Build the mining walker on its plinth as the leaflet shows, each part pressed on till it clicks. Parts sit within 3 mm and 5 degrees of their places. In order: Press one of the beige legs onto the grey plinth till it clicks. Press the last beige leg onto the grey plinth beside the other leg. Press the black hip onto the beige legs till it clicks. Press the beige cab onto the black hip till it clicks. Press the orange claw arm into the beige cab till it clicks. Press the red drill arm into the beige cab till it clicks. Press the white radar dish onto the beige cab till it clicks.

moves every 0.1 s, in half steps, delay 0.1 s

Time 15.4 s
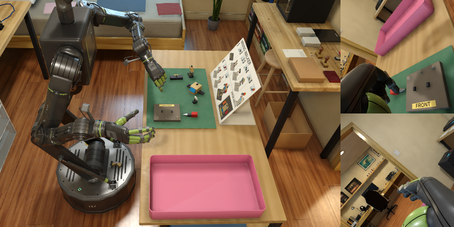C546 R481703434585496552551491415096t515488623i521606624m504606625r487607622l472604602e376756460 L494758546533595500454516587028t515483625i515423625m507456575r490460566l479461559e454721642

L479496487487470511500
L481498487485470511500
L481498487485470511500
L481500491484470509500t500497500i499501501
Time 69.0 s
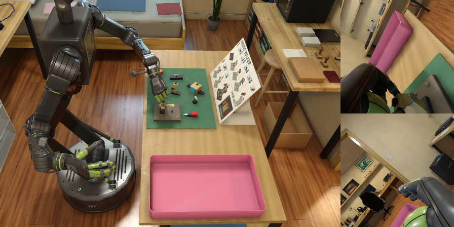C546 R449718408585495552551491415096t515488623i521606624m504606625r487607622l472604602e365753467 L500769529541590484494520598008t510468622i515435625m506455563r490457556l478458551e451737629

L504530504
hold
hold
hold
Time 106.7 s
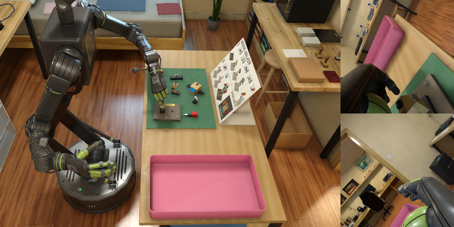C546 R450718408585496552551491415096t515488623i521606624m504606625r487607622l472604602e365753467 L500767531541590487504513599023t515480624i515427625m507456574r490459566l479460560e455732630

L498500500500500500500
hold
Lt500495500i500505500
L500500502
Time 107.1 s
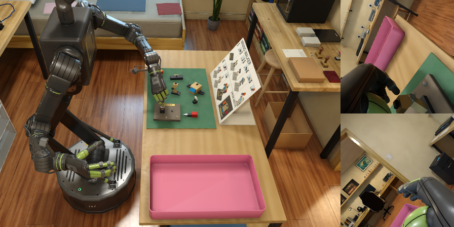C546 R450718408585496552551491415096t515488623i521606624m504606625r487607622l472604602e365753467 L500768531541590486503513599023t515479624i515427625m507456574r490459566l479460560e454732630

Li500505500
Lt500497500i500505500
Lt500497500i500505500
Li500505500
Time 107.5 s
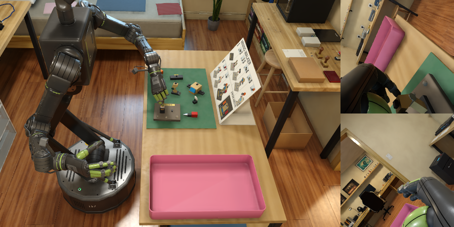C546 R450718408585496552551491415096t515488623i521606624m504606625r487607622l472604602e365753467 L500768531541590486503513599014t515474624i515434625m507456574r490459566l479460560e454733630

Lt500500501i500503500
Lt501490498i502511497m500500499r500500499l500500499
L500498502t502477493i504522492m500500497r500500497l500500497
Lt503468487i505529486
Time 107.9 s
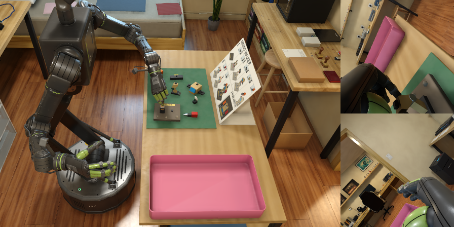C546 R450718408585496552551491415096t515488623i521606624m504606625r487607622l472604602e365753467 L500768530541590486504513599012t515474625i515436626m507456574r490459566l479460559e454732630

Lm500500497r500500497l500500497
Lt503469487i505531486m500500497r500500497
Lm500500497l501499498
Lm500500497r500500497l501499498
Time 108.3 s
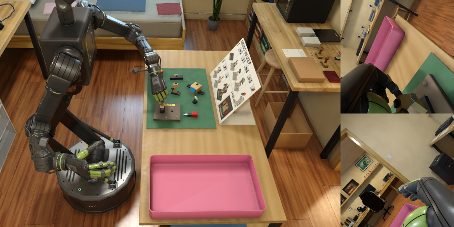C546 R450718408585496552551491415096t515488623i521606624m504606625r487607622l472604602e365753467 L500768530541590486503513599010t515471624i516437625m507456569r490459561l479460555e455732630

hold
L500496502m500500497r499500497l500500498
L500492502
Lt504470488m500500497r500499498l500500498
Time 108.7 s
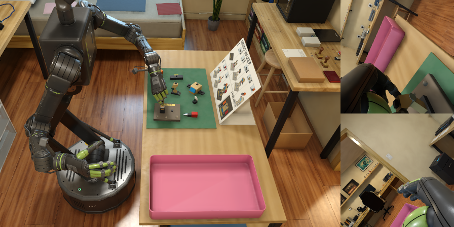C546 R450718408585496552551491415096t515488623i521606624m504606625r487607622l472604602e365753467 L500768531541590486503513599009t515471624i515437625m507456566r490459558l479459553e455732630

hold
hold
L498492502m500499499r499499499l500499499
L498488502
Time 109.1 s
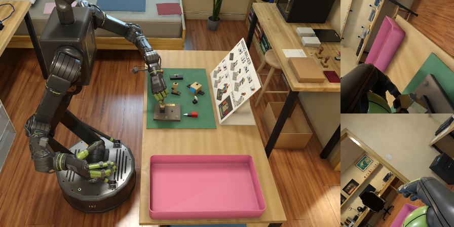C546 R450718408585496552551491415096t515488623i521606624m504606625r487607622l472604602e365753467 L500768531541590486503513599010t516471624i515437625m507456564r490459557l479459551e455732630

L500486502
L500484502
L500486502
L500490502
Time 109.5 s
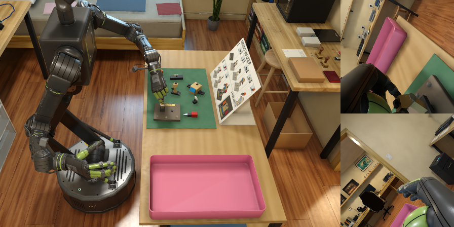C546 R450718408585496552551491415096t515488623i521606624m504606625r487607622l472604602e365753467 L500764531541590486504513599010t516471624i515437625m507455563r490458556l478458551e456731630

hold
hold
hold
L500504502
L500510502500502502500
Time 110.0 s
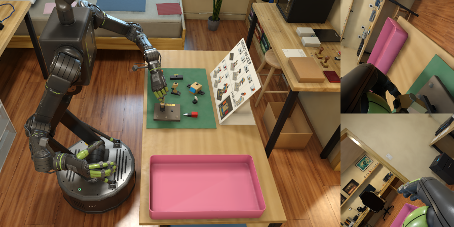C546 R450718408585496552551491415096t515488623i521606624m504606625r487607622l472604602e365753467 L500764531541590486503513599010t516471624i515437625m507455563r490458556l478458551e456731630

L500512502
L500508502
L498508502
L498508502
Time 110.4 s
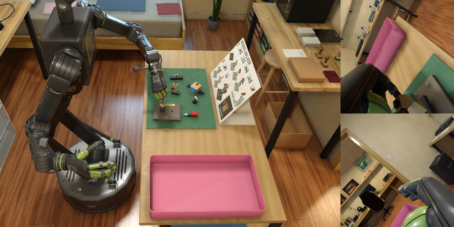C546 R450718408585496552551491415096t515488623i521606624m504606625r487607622l472604602e365753467 L500766531540591486504513599010t516471624i515437625m507455563r490458556l478458551e456731630

L500508502
L500506502
hold
hold
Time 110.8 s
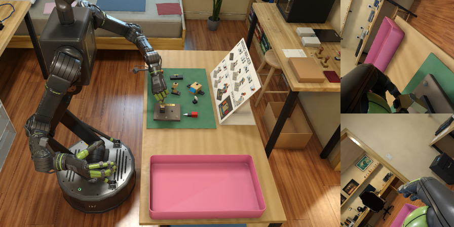C546 R450718408585496552551491415096t515488623i521606624m504606625r487607622l472604602e365753467 L500768531540591486504513599010t516471624i515437625m507455563r490458556l478458551e455732630

hold
L500508502t504464484i508536482r500499499
L500518502t504463483i508537480
L500524504i508538480
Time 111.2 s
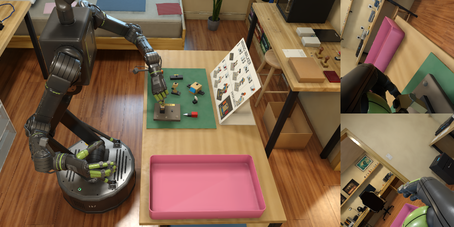C546 R450718408585496552551491415096t515488623i521606624m504606625r487607622l472604602e365753467 L500769530540590486504514599010t515471624i515437625m507455563r490457556l478458551e455732630

L500530506502498502500
L502532506t506463483
L502534506
hold
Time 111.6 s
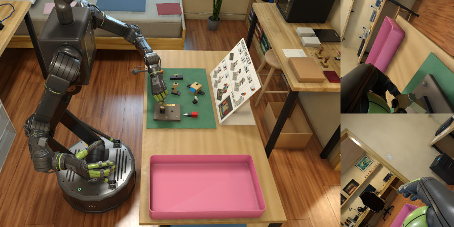C546 R449718408585495552551491415096t515488623i521606624m504606625r487607622l472604602e365753467 L500769530541590485504515599009t513470623i515436625m507455563r490457556l478458551e454733630

L502534506
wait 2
L502534508504496504500
L502534512504494504500
hold
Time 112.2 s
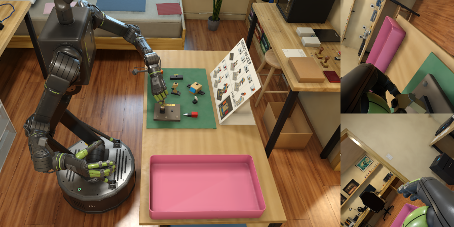C546 R449718408585495552551491415096t515488623i521606624m504606625r487607622l472604602e365753467 L500769530541590485502515599009t512469623i515435625m507455563r490457556l478458551e453734630

hold
hold
L500534512
L498536514
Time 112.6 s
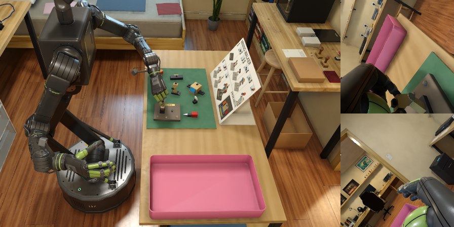C546 R449718408585495552551491415096t515488623i521606624m504606625r487607622l472604602e365753467 L500769531542590485501516599009t512469623i515435625m507455563r490457556l478458551e453734630

hold
hold
hold
L500538512
L500542512
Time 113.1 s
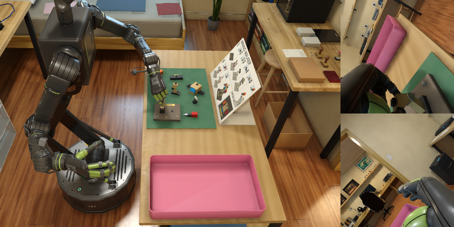C546 R449718408585495552551491415096t515488623i521606624m504606625r487607622l472604602e365753467 L500769531542590485501516599008t511467623i515433626m507455563r490457556l478458551e453734631

hold
hold
hold
L500528506508502504500
L500518504508504504500
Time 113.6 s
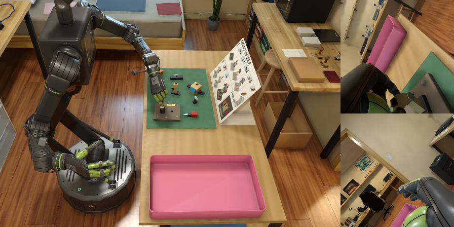C546 R449718408585495552551491415096t515488623i521606624m504606625r487607622l472604602e365753467 L499770531542589484501517599008t512467623i515433625m507455563r490457556l478458551e452734631

L500508502508506504500
L500498500506506504500
L500494500
L500494500
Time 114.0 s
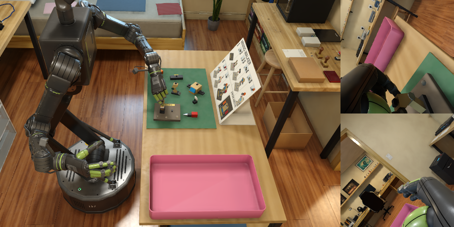C546 R450718408585496552551491415096t515488623i521606624m504606625r487607622l472604602e365753467 L500769531540591485505514599009t514469623i515435625m507455563r490457556l478458551e454732631

hold
L498494502t505463482i508539480
hold
hold
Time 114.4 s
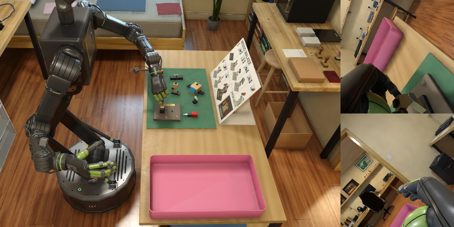C546 R450718408585496552551491415096t515488623i521606624m504606625r487607622l472604602e365753467 L500769531539591486505513599009t515469624i515436625m507455563r490457556l478458551e455732630

L500498502
L500500502t503471488i506530487
Lt501490497i502511497
L500500502t500501500i500499500
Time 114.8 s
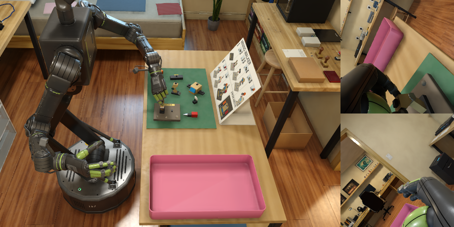C546 R450718408585496552551491415096t515488623i521606624m504606625r487607622l472604602e364753467 L500769531539591486505513599009t515470624i515435625m507455563r490457556l478458551e455732630

Lt500503500i500497500
Lt500504500i500495500
Lt500510500i500491500m500501505r500502504l500501504
Lt500508500i500493500m500500506r500501503l500501503
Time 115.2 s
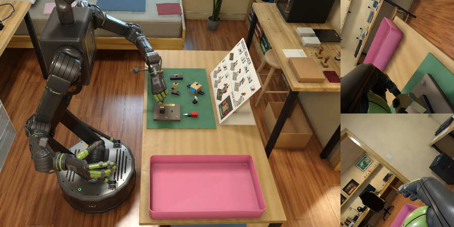C546 R450718408585496552551491415096t515488623i521606624m504606625r487607622l472604602e365753467 L500769531539591486505513599016t515474624i515431625m507455563r490457556l478458551e455732630

Lt500504501i500497500m499500506r500502506l501502505
L498496502m499500506r500501504l500500503
L500480504i500501500m500501505l500500503
L504464512500502500500r500500502l500500503
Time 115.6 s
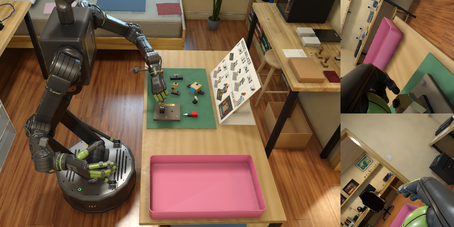C546 R450718408585496552551491415096t515488623i521606624m504606625r487607622l472604602e365753467 L500768531539591486505513599024t514480625i515426626m506456572r490460562l478460556e455732630

L515462533502506500500r500500502l500500502
L524466555504510500500t501497500i500501500r500500503l501501502
L536476573504512500500t501493499i501506499r500500502l501501501
L541486585506516502500t500498500i500501500
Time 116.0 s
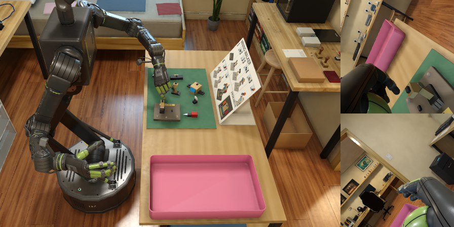C546 R450718408585496552551491415096t515488623i521606624m504606625r487607622l472604602e365753467 L504760539539591486511511599022t515478625i515427625m507456574r490460565l478461559e456726635

L543494587506518502500t500501500i500501500r500500501
L541498585506518500500
L537500577506516500500
L532502569506512500500
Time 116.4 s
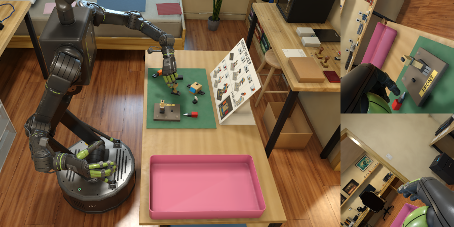C546 R450718408585496552551491415096t515488623i521606624m504606625r487607622l472604602e365753467 L513759558536592485523507597020t515478625i515429625m507456574r490460566l479461559e455719643

L526502557504510500500
L519504543504506500500
L513506528
L507506516502502500500
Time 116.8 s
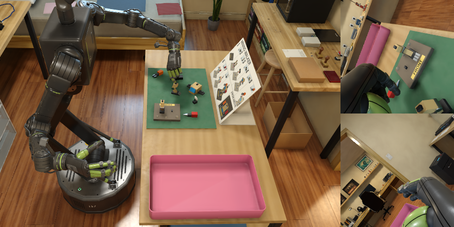C546 R450718408585496552551491415096t515488623i521606624m504606625r487607622l472604602e365753467 L518760569535593486529504596020t515478625i515429625m507456574r490460566l479461559e454718645

L502504508
hold
hold
L496510500
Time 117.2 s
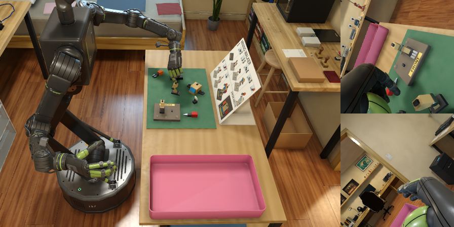C546 R450718408585496552551491415096t515488623i521606624m504606625r487607622l472604602e365753467 L519761571535593486530503595020t515478625i515429625m507456574r490460566l479461559e454718645

L496522502
L494532502
L494536500500498500500
L496532500
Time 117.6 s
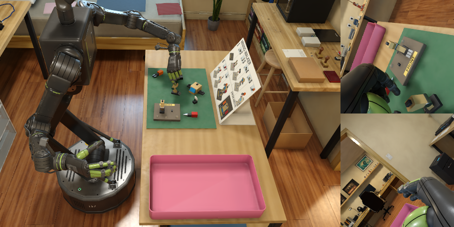C546 R450718408585496552551491415096t515488623i521606624m504606625r487607622l472604602e365753467 L518767571535593486530503595020t515478625i515429625m507456574r490460566l479461559e453720645

L496524502t500495500i500504500
L498516502t500492499i500507499r500500499e498502500
L500510502t500496500i500504500r500499500e500498500
L500504500t501490498i501509498m500500499r500500499l500500499
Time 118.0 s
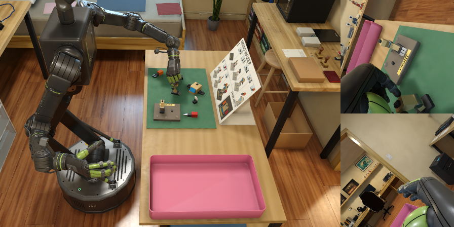C546 R450718408585496552551491415096t515488623i521606624m504606625r487607622l472604602e365753467 L518772571535593486529503596012t515472624i515434625m507456574r490460566l479461559e452722644

Lt500501500i500499500m500500501r500500501l500500501
Ll500500501
Lt500499500i500501500
Lt501484496i502515496m500500497r500500497l501499498
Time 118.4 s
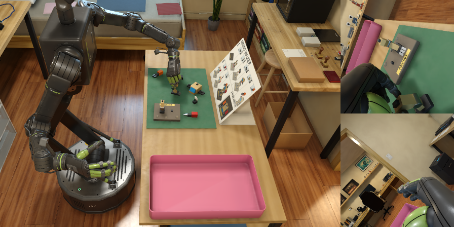C546 R450718408585496552551491415096t515488623i521606624m504606625r487607622l472604602e365753467 L518773571535593486529503596011t515472624i516434625m507456575r490460566l478461560e452722644

Lt500496501i500502501m499500500r500500499l501500500
Lt500499500i499499500
Lt501488496i501511496m500500499r500500499l500500499
Lt503476490i504523490m500500497r500500497l500500497
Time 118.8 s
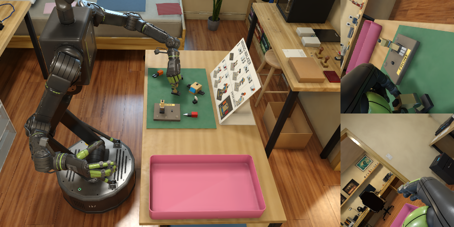C546 R450718408585496552551491415096t515488623i521606624m504606625r487607622l472604602e365753467 L518772571535593486529503596006t515467624i516437625m506457574r490460565l479461560e452722644

Lt503472488i505527488m500500497
Li504528488m500500497r500500497l501500497
Lt503473488m500500497r500500497
Lm500500497l501499498
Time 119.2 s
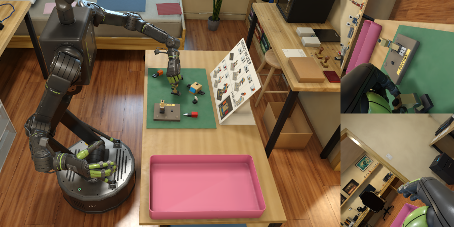C546 R450718408585496552551491415096t515488623i521606624m504606625r487607622l472604602e365753467 L518773571535593486529503596003t515466624i517439624m506456570r490460562l479461556e452722644

Lm500500497r500500497l500500498
L500498502
L500486502500496500500m500500497r500499497l500500498
L498472500500490500500
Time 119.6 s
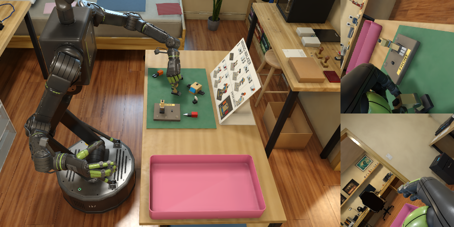C546 R450718408585496552551491415096t515488623i521606624m504606625r487607622l472604602e365753467 L518772571535593486529503596003t515465623i517439625m506456567r490460559l479461553e452722644

L498466496498480500500t504472488i503527487m500500497l500499499
L498468490498474500500
L497472482500468500500t505472488m500499498r499499499l500499499
L495478476500464500500
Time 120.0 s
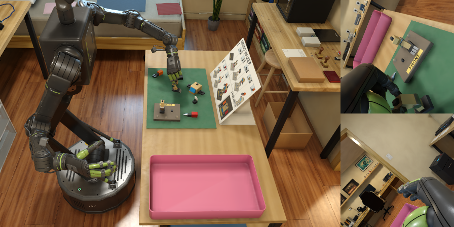C546 R450718408585496552551491415096t515488623i521606624m504606625r487607622l472604602e365753467 L518765568537593493509504599003t515465624i517439625m506456563r490459557l478459552e451719647

L495482472500462500500
L495486470500462500500r500498499l500499499
L497488470500462500500
L497492474500464502500
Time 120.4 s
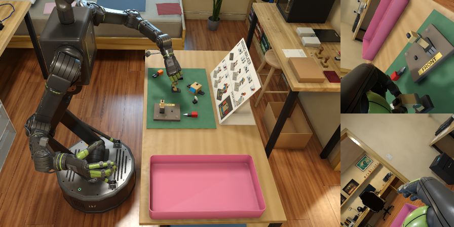C546 R450718408585496552551491415096t515488623i521606624m504606625r487607622l472604602e365753467 L517762563538593502484504599003t515465624i517439625m506455562r490457556l478458551e452719646

L497494474498464502500
L497494474498462500500
L497494474500462500500
L497496474500462500500
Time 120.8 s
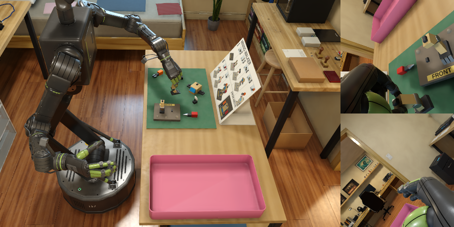C546 R450718408585496552551491415096t515488623i521606624m504606625r487607622l472604602e365753467 L516761557535593512458504590003t515465624i517439625m506455562r490457555l478458550e454723641

L497498474500462500500
L497496474500462500500
L497496474500462500500t506472488e518516451
L497498476500464500500
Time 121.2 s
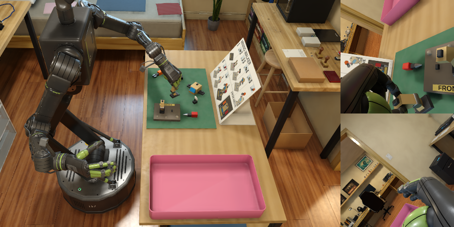C546 R450718408585496552551491415096t515488623i521606624m504606625r487607622l472604602e365753467 L516761551529593522431504572003t516465624i517439625m506455562r490457555l478458550e458730628

L499498476500464500500
L497500476500464500500
L497498474500462500500
L499498474500462500500
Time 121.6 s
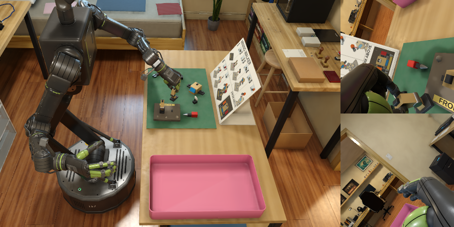C546 R450718408585496552551491415096t515488623i521606624m504606625r487607622l472604602e365753467 L515761546522593528415505553003t517465624i517439625m506455562r490457555l478458550e460732619

L499498474500464498500
L497500472500464498500
L497500470500464500500
L497500470500464500500
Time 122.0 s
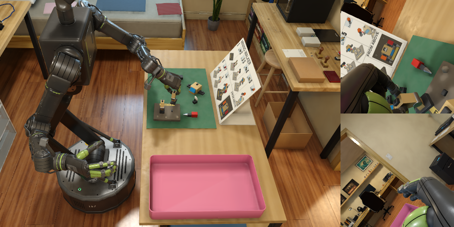C546 R450718408585496552551491415096t515488623i521606624m504606625r487607622l472604602e365753467 L514761539513593533403505523003t517465624i517439625m506455562r490457555l478458550e462735600

L497500472500468500500e506492438
L497500474500472500500e510484448
L499500478500476498500e509482458
L499502482500482500500e507484466
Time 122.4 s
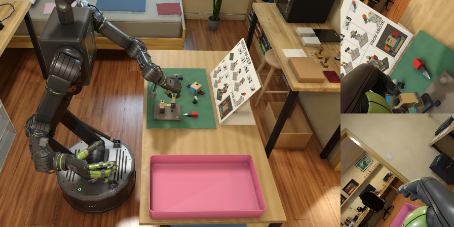C546 R450718408585496552551491415096t515488623i521606624m504606625r487607622l472604602e364753467 L514762533505593535400505501003t517465624i517439625m506455562r490457555l478458550e464732589

L498506488500490500500e505488478
L498508494500496500500e504490488
L498504498498498500500e502494496
hold
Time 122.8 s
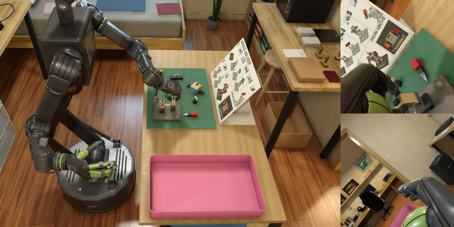C546 R450718408585496552551491415096t515488623i521606624m504606625r487607622l472604602e364753467 L513763531503593535400505496003t517465624i517439625m506455562r490457555l478458550e464730586

hold
hold
L494506502502504500500
L492514502504508500500e504498506
L494514502e508492506
